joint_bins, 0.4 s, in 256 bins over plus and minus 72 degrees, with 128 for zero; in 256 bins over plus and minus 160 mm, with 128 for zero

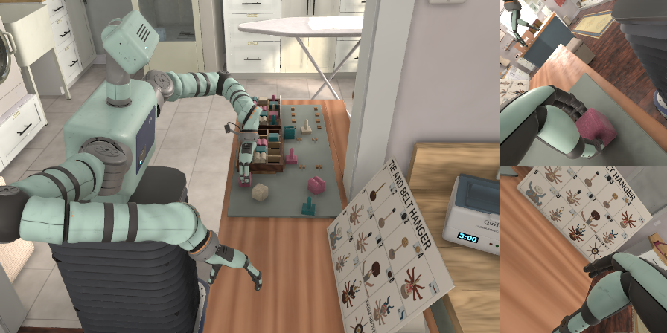R joints 81 123 -81 130 -111 46 -154, 416 -418 144, 0 0 -100, 100 0 0, 81, tips 13 -10 103, 18 89 104, 3 90 105. L joints 59 64 -54 125 107 -67 -5, 389 105 43, 0 0 -100, -2 100 0, 39, tips 13 -15 104, 18 -65 105, 3 -67 105. Torso joints 196. Base. Camera 516 -1000 849, -8 82 -57, 100 8 -3

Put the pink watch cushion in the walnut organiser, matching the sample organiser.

128 128 128 128 128 128 128 255 128 128 128 128 128 128 128 128 128 131 130 129 129 132 127 130 55 128 127 128 128 129 128 128 128 128 128 128 128 128
